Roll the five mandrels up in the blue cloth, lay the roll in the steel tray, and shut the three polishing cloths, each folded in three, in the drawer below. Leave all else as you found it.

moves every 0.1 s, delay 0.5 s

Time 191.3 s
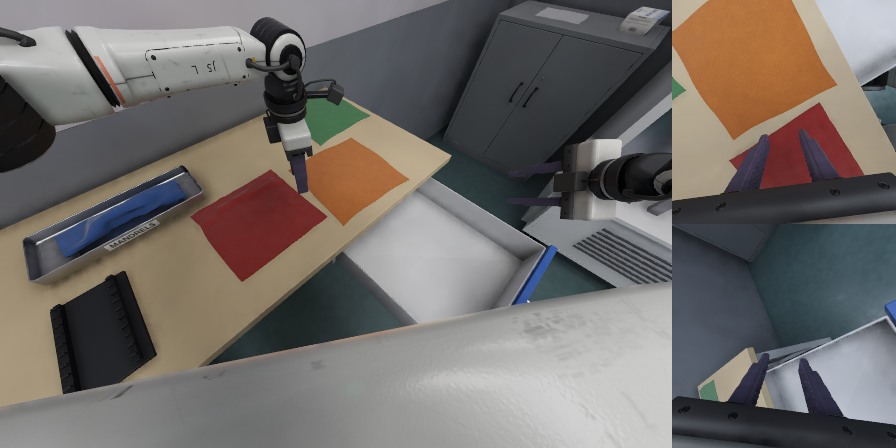C555 R602596345492580559506560420050e636521238 L478596350498600505531505405050e426520295 E490556

R479486498492485496500e496505524
R480484496493485497500
R482484495494485497500
R485484495495486497500
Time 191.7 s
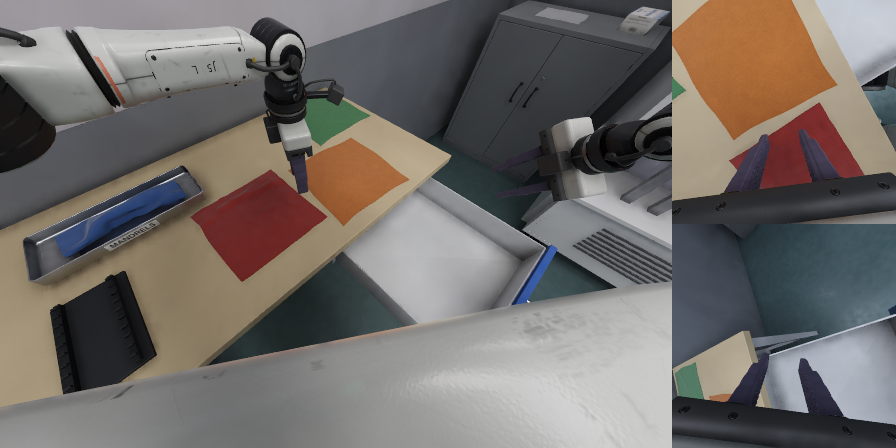C555 R594593347487587547522549416050e636529248 L478596350498600505531505405050e426520295 E490556

R488486495496488498500
R490487495496490498500e497495511 Le500500499
R493490495497492498500e496495509
R495492497498495499500e497497506
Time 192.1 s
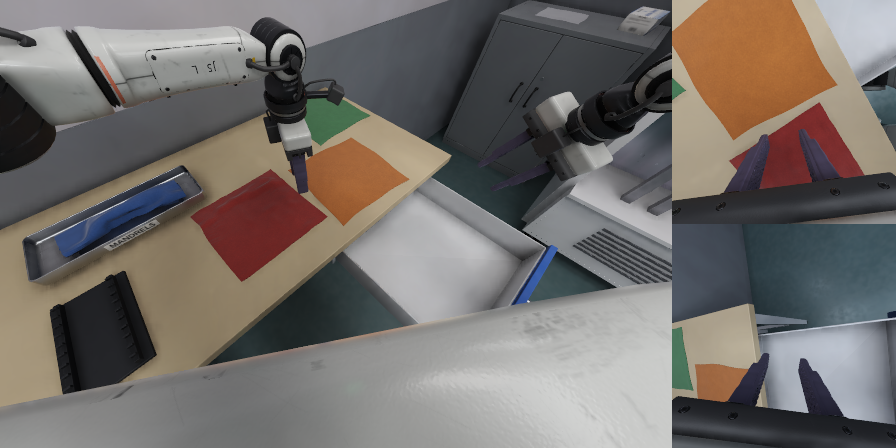C555 R584586345482593532547537420050e635530258 L478596350498600505531505405050e426520295 E490556

R497496498499497499500e498499503
Re499498501
hold
hold
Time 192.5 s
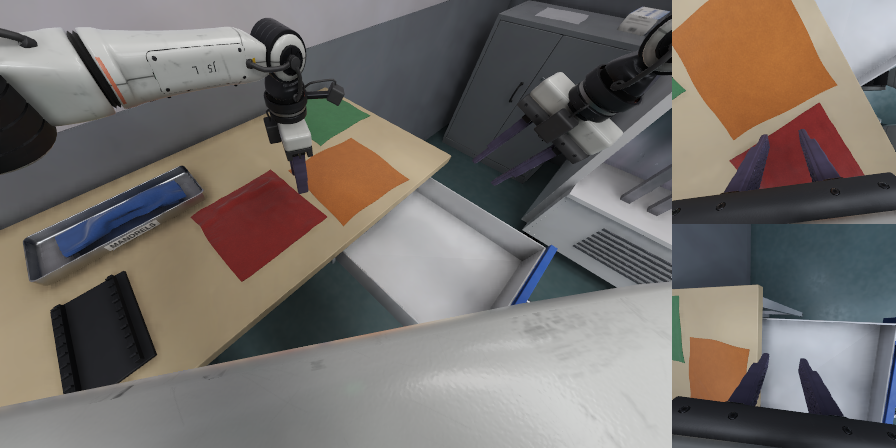C555 R580581343481595525559532426050e633529263 L478596350498600505531505405050e426520295 E490556

hold
R488506510498500499500 L504502499500497499500
R476512521496500497500 L509503498499494499500
R472515525495500496500 L511504499499493499500
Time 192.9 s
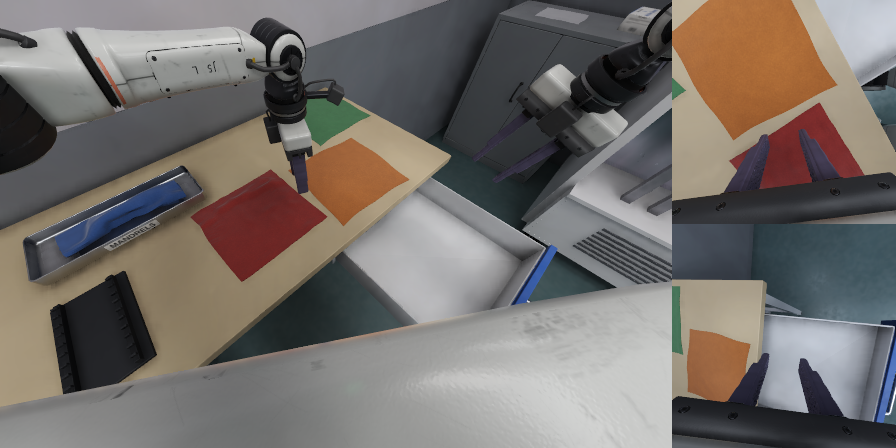C555 R580580343481595524560531427050e633529264 L478596350498600505531505405050e426520295 E490556

R473514525495500496500 L510504499499493500500
R473514524496500497500 L511503497499493500500
R472514524496500497500e472497535 L510503497499493499500
R472513525496500496500 L510503498499494499500
R472512525497500496500 L511503498499494499500
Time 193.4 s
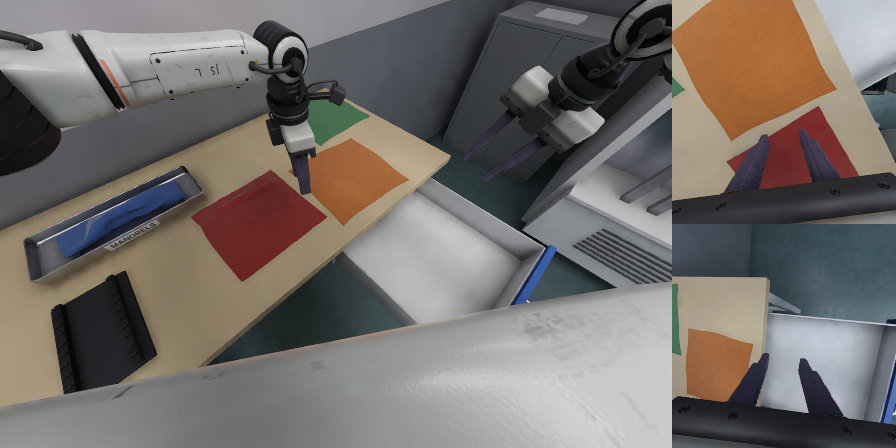C555 R573583349483597520561526425050e627528277 L481597349499600504537504407050e428521295 E490556

R473514524497501496500 L511503498500493499500
R473514524496501496500 L511504498500493500500
R472513524496500497500 L510504498499493500500
R472513525496500497500 L510503498499493499500
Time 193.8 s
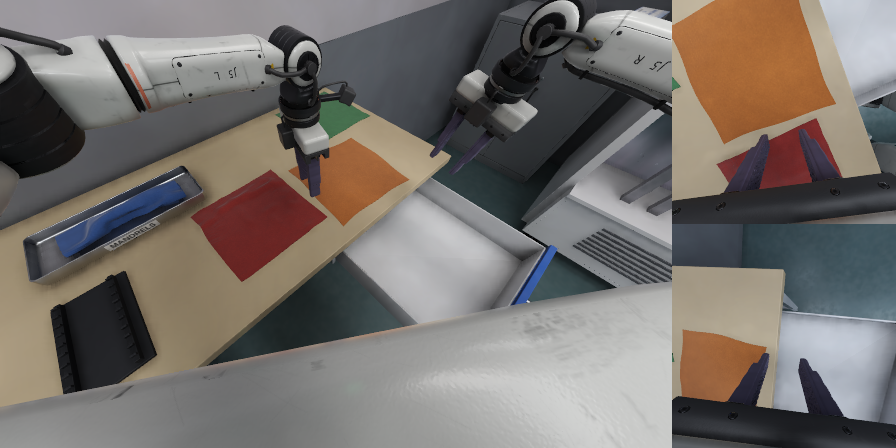C555 R561590360488599512562517424050e613527295 L485598348499600502547503412050e432522296 E490556

R473513525497500496500 L510503499499494499500
R475515523497500496500 L509505499499494499500
R484520514 L506514499
R495523505 L502521499
